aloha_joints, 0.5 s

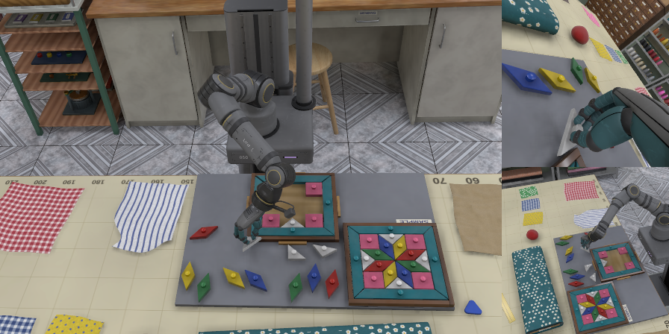R joints -149 -54 -116 89 -87 83 115, 562 6 66, 0 0 -100, 44 -90 0, 8, tips 13 29 105, 20 49 105, 5 49 106. Torso joints 540. Base. Camera 1477 152 1270, -70 -9 -71, -6 100 -7
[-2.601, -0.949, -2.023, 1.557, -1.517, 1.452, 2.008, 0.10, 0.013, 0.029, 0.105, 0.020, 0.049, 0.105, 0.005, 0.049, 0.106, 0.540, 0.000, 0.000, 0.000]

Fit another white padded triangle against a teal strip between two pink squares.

[-2.542, -0.788, -1.828, 1.934, -1.498, 1.370, 2.018, 0.00, 0.014, 0.033, 0.104, 0.020, 0.048, 0.105, 0.005, 0.047, 0.105, 0.540, 0.000, 0.000, 0.000]
